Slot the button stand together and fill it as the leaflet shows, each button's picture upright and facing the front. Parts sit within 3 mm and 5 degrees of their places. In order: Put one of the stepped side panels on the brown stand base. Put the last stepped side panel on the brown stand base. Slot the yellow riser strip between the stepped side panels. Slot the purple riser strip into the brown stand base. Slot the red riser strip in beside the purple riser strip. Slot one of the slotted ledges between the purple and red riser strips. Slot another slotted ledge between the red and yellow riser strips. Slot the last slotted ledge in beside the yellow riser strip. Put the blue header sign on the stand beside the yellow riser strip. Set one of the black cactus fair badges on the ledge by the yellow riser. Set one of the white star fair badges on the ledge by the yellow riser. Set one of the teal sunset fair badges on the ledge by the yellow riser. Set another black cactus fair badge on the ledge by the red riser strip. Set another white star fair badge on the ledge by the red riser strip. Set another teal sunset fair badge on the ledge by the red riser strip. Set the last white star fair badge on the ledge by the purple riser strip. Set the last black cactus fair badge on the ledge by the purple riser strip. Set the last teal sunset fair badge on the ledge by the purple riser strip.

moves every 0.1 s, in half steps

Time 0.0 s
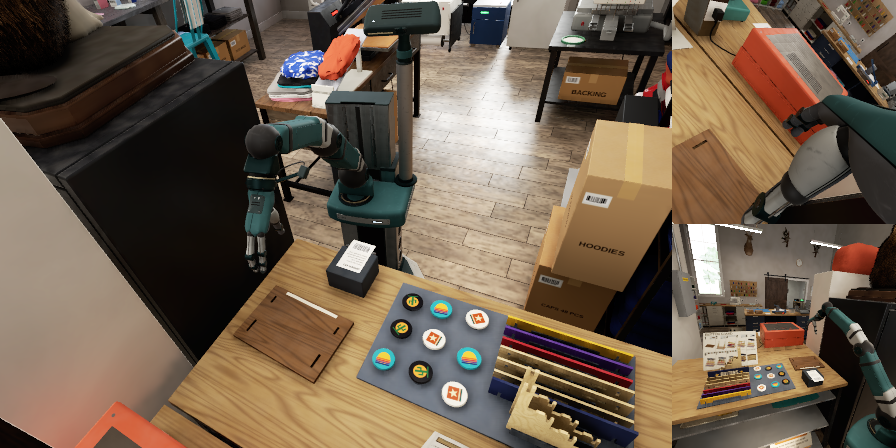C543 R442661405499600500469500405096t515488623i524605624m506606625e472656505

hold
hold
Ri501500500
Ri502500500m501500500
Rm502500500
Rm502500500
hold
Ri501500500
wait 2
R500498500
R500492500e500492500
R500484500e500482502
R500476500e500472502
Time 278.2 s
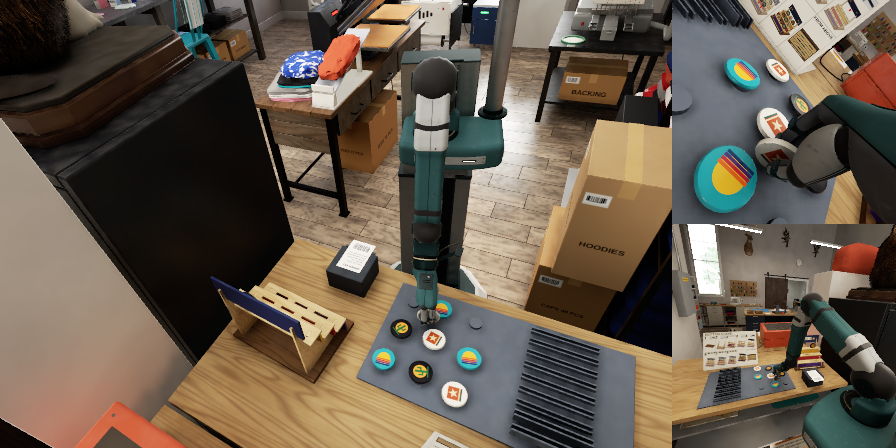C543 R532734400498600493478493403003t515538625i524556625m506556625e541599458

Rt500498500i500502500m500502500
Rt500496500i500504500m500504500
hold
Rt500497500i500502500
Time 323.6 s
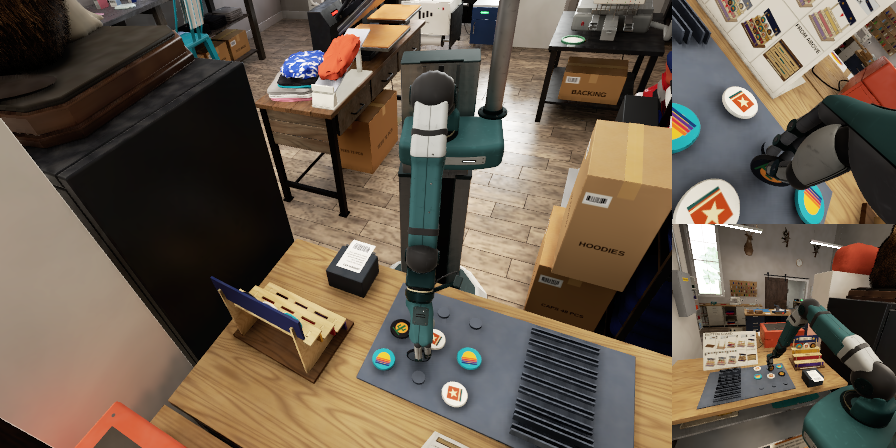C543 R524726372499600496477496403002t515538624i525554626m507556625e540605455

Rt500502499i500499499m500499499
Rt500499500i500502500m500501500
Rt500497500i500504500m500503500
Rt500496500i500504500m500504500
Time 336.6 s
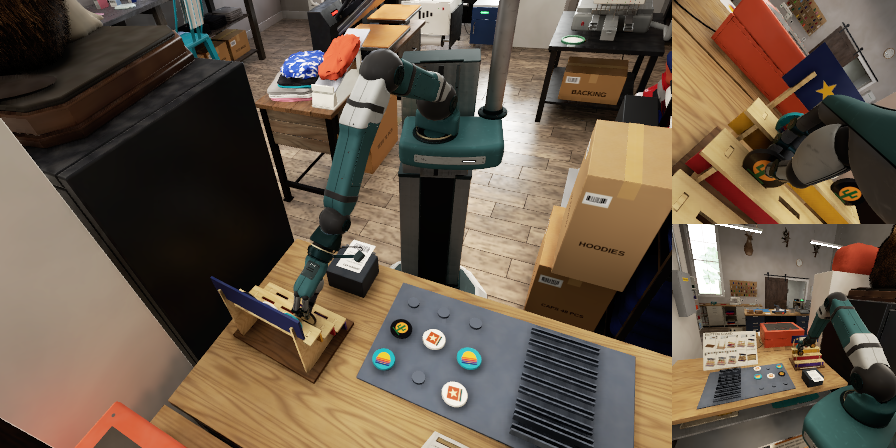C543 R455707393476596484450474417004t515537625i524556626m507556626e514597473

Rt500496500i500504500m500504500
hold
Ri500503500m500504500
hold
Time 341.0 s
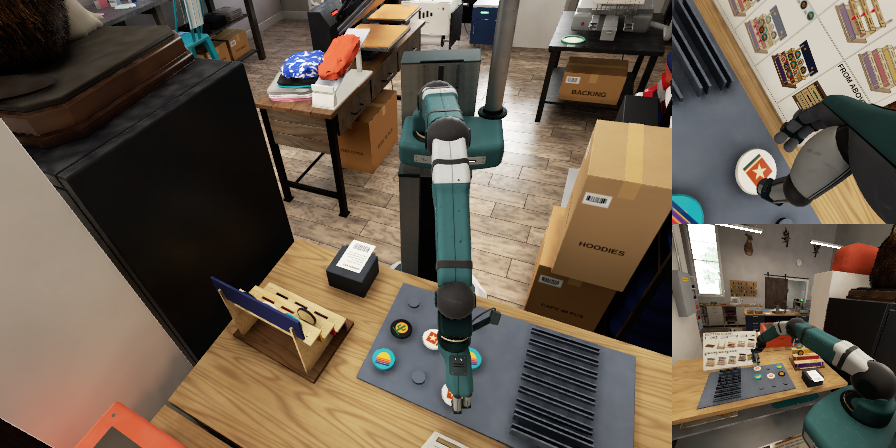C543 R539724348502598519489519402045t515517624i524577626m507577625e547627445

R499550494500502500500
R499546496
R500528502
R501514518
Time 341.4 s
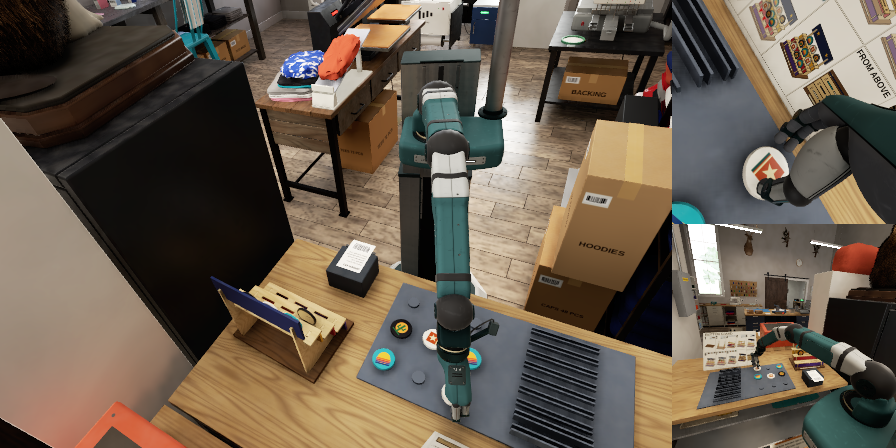C543 R539733347502598519488519403045t515517624i524577626m507577625e547634443

R503506529498500500500
R503500519496500501500
R501500504492500501500
R500504500490500500500
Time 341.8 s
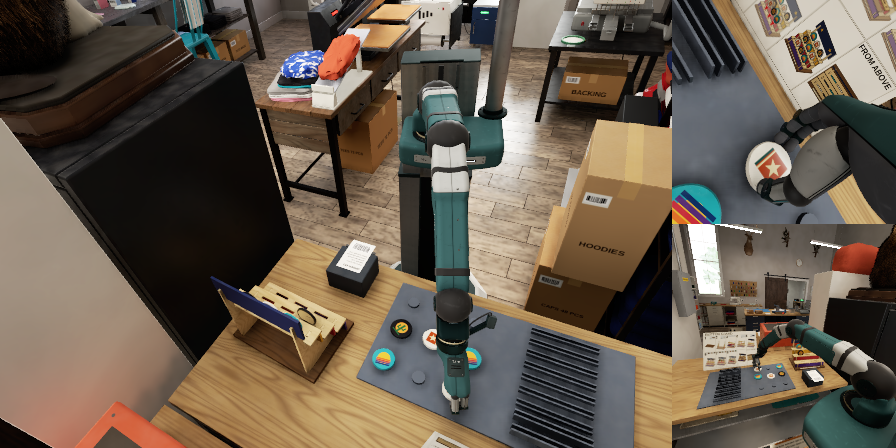C543 R539734351502599516488516402045t515517624i524577626m507577625e547629444

R500504502487500502500
R499504504
R499504506494500501500
hold
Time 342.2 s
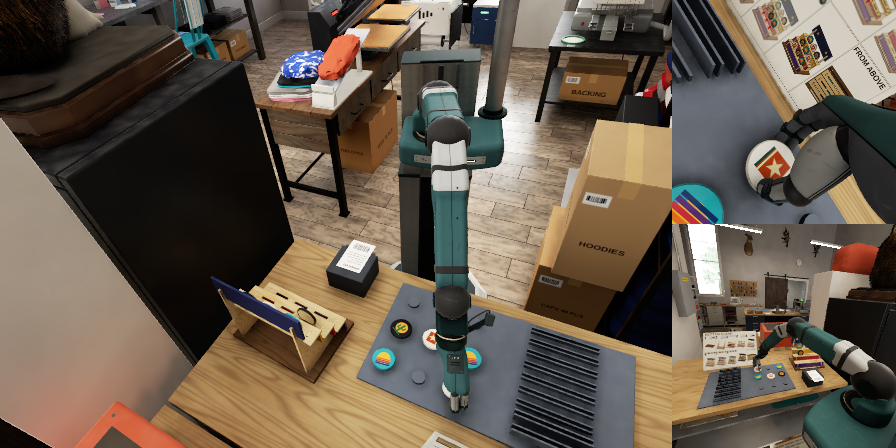C543 R539735351501600509488509401045t515517624i524577626m507577625e547626445

hold
hold
hold
R502500502t500504500i500496500m500497500
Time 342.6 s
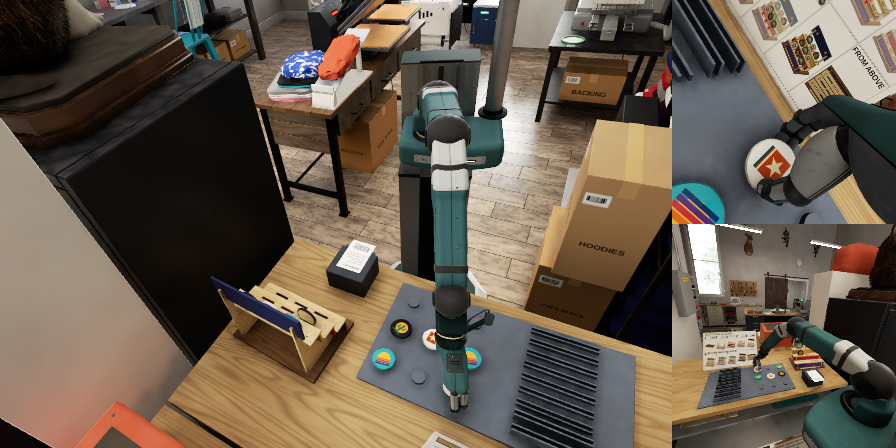C543 R539735351501600508488508401046t515517624i524577626m507577625e547626445

R501500506t500505500i500494500m500495500
R501500508498500500500i500494500
R501500508t500504500i500494500m500495500
R501498506496500501500t500504500i500494500m500495500
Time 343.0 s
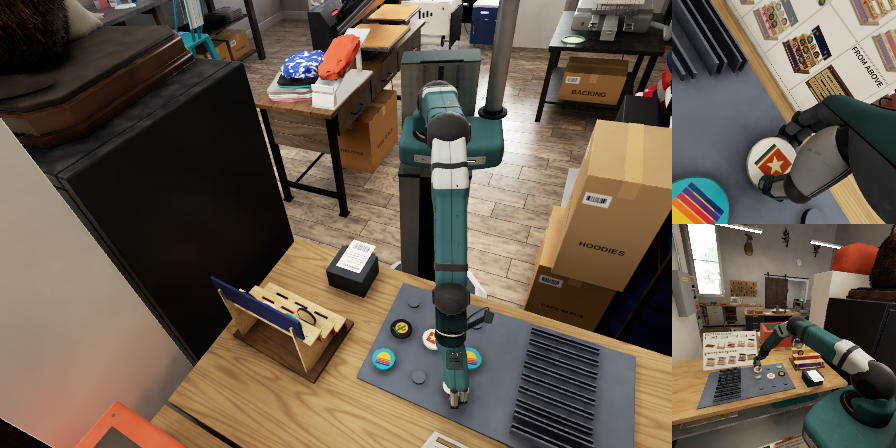C543 R539735353501600507488507401035t515521624i524571626m507572625e547624445

R501496506494500501500i500494500m500498500
R502486511492500501500t500503500i500494500m500501500
R501476514490500500500t500504500i500494499
R501472516i500499499
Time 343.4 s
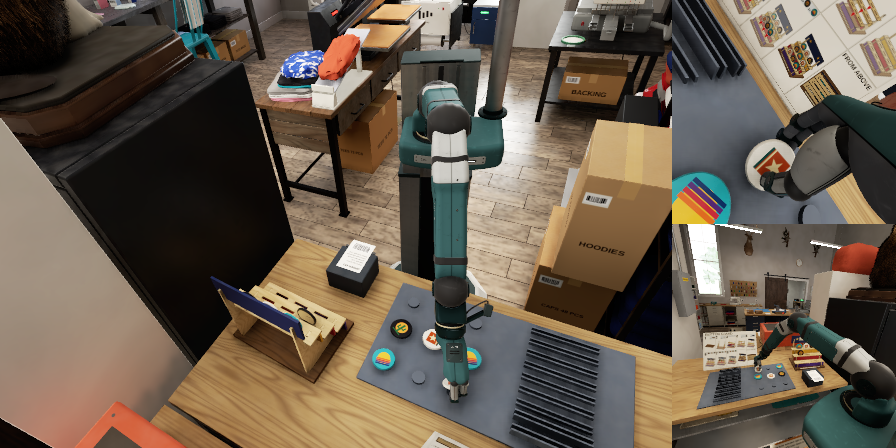C543 R540732355500600501488501401028t515525624i524564626m507572625e547619447

R501476516498500500500t500504500
R503480517t500504500i500503500
R503482517t500504500
R503488517t500504500
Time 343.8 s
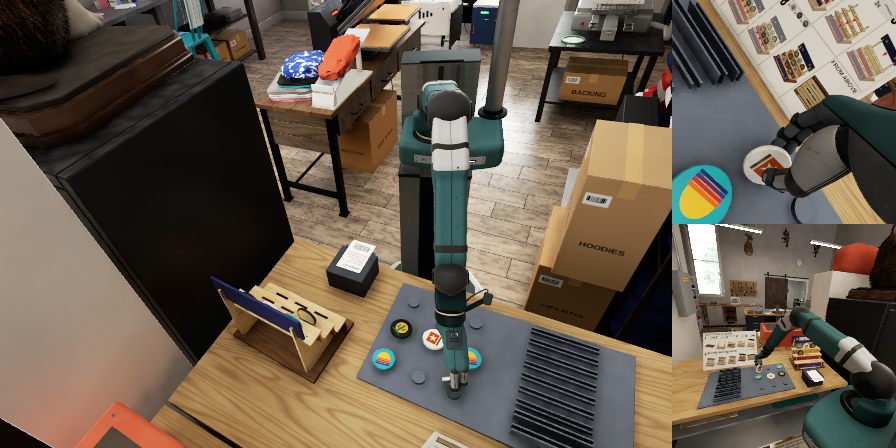C543 R540727358500600500488500401024t516530624i524565625m507572625e547613449

R501494514t499503500i500501500
R500498510t499503500
R499498504t500503500
R500498502t500503500i500501500
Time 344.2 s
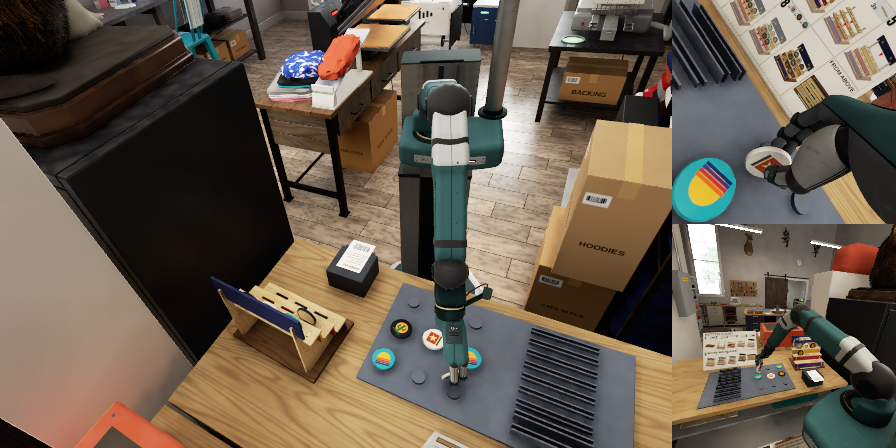C543 R540727360500600500488500401021t515533624i524566625m507572625e547610450

Rt500503500
Rt500503500
Rt500503500i500501500
Rt500503500
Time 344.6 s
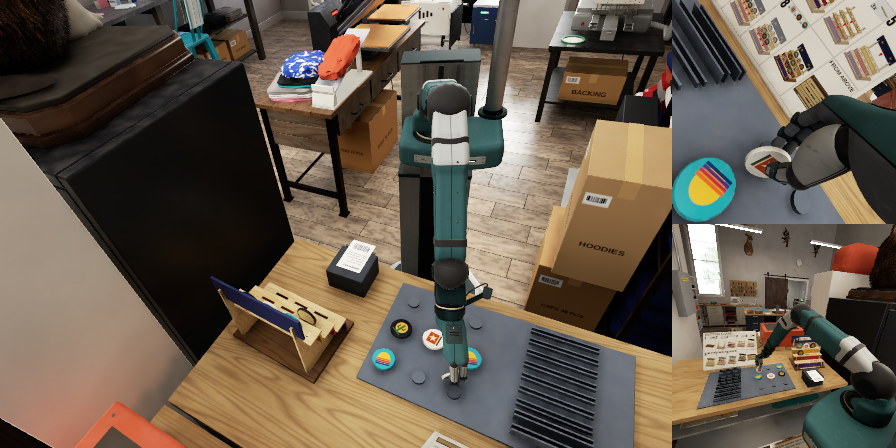C543 R540726361500600500488500401017t515537624i524567625m507572625e547610450

Rt500503500
Rt500503500i500501500
Rt500503500
Rt500503500
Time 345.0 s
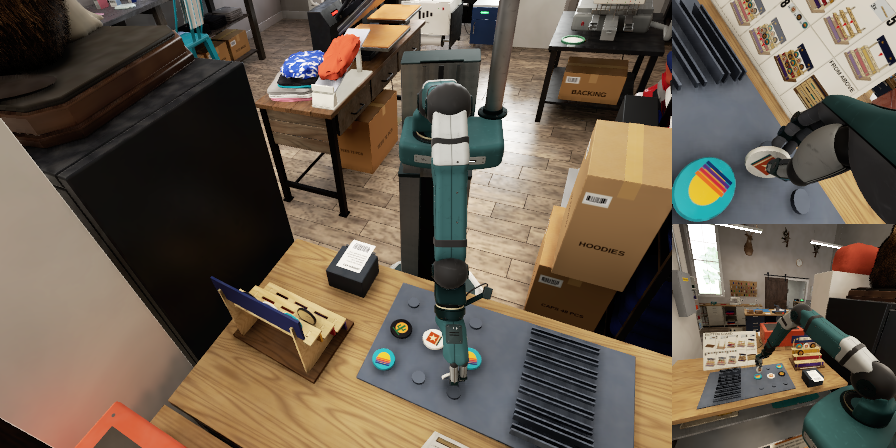C543 R540726361500600500488500401015t515541624i524568625m507572625e547610450

Rt500501500m500499500
Rt500503499i499498500m499496499
Rt500502500i500496500m500495500
Rm500495500
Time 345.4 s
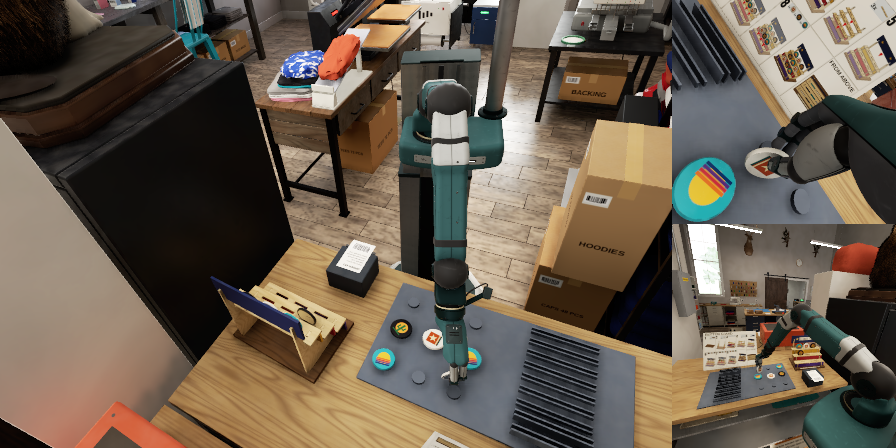C543 R540726361500600500488500401009t516543624i524566625m506568625e547610450

Ri500496500m500496500
Ri500496500m500495500
Ri500496500m500495500
Rt500499500i500496500m500495500
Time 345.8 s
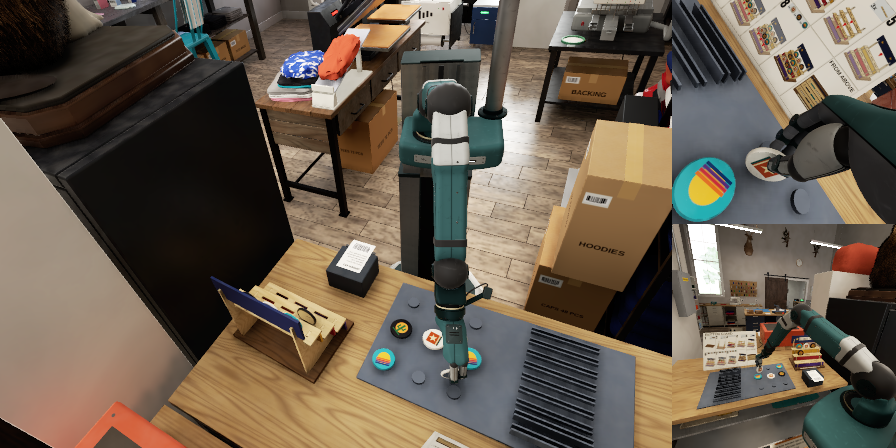C543 R540726361500600500488500401005t516543625i524562625m507563625e547610450

Ri500501500m500499500
Rt500505498i500499499m500499499
Rt501510496i499498499m500499498
Rt501511496i499496499m500497498
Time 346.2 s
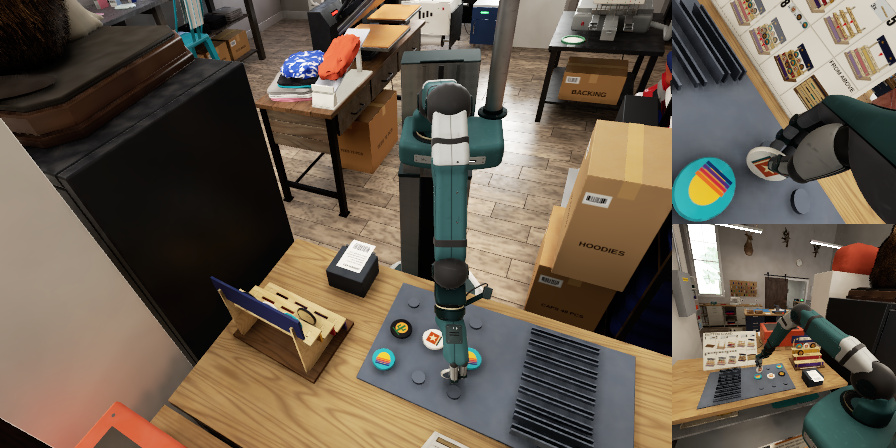C543 R540726361500600500488500401003t516544624i524562625m507563625e547610450

Rt501509497i499496499
R492494501496500501500t500506498
R478484500487504502500t500505498
R469482500486506501500
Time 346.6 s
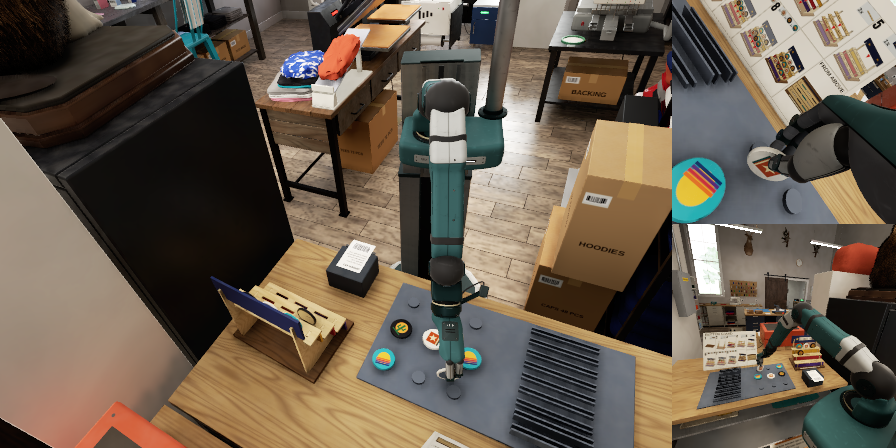C543 R537724360499600494486494401003t515544624i524561625m507562624e547609451

R469490500487504502500t500505498i500497499m499498500
R480504500489502502500
R492518501
R498522502t501505498m500498499
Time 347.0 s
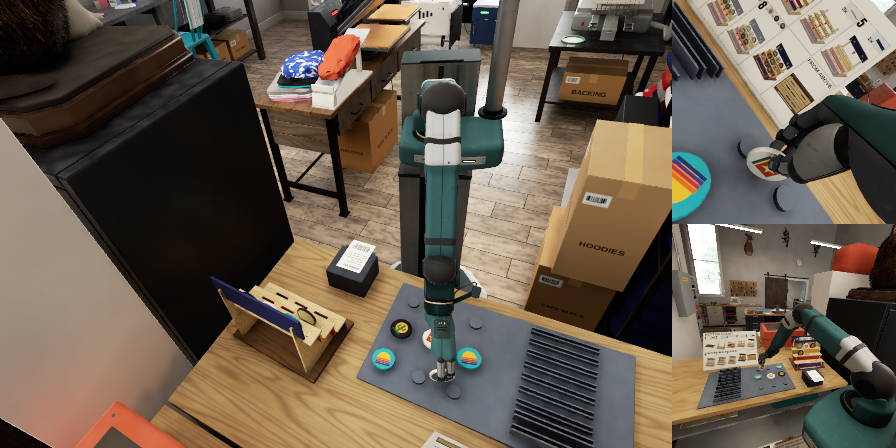C543 R534726360498599488485488402003t515544624i524561625m506563625e545609451

R498520500
R498518500
R498518500t500504499
R504514499
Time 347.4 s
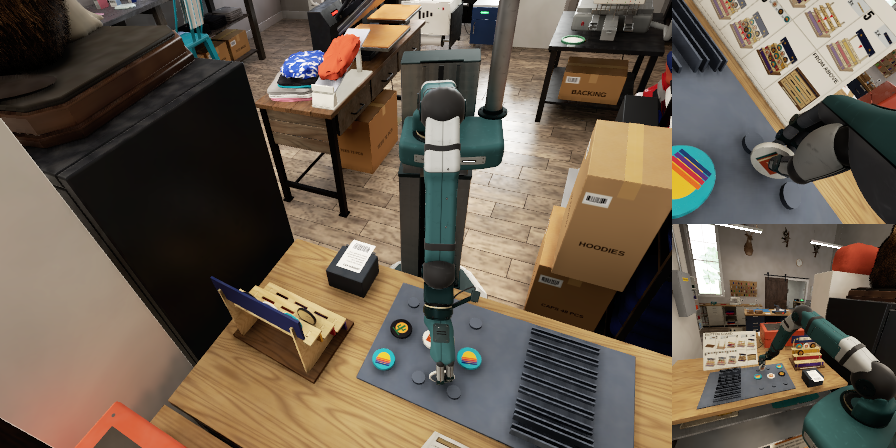C543 R534730360498599488485488402003t515544624i524561625m506563625e544612450

R516512499500498500500
R525508498500496500500
R525508498500496500500
R525508498500496500500
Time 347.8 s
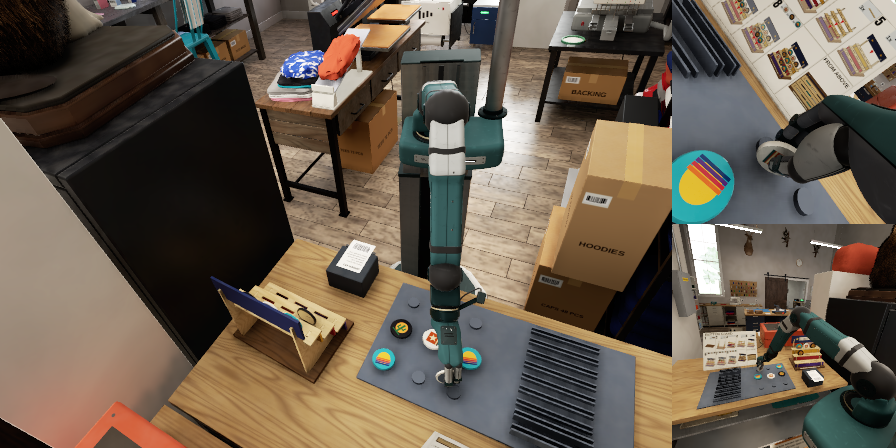C543 R539732360498599488487488402003t515544624i524561625m506563625e546614449

R523508498500496500500
R521506498500496500500
R521506498500496500500
R520508500
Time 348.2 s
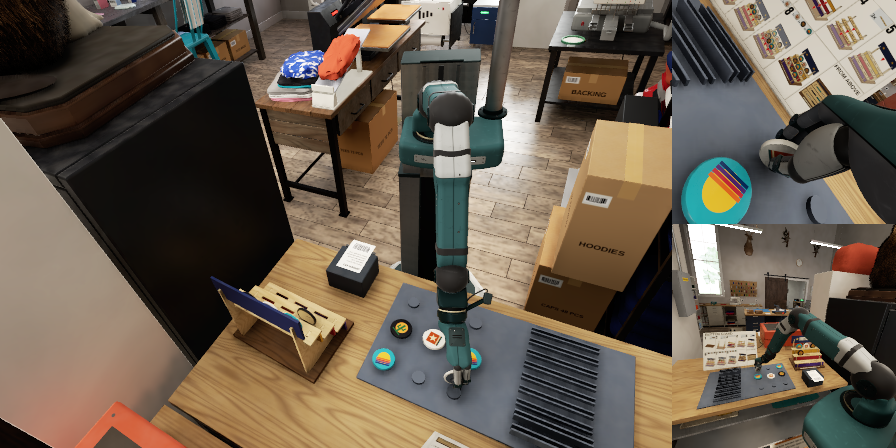C543 R543733359499599488490488401003t515544624i524561625m506563625e548615448

R518510499500498500500
R514508501500498500500
hold
hold
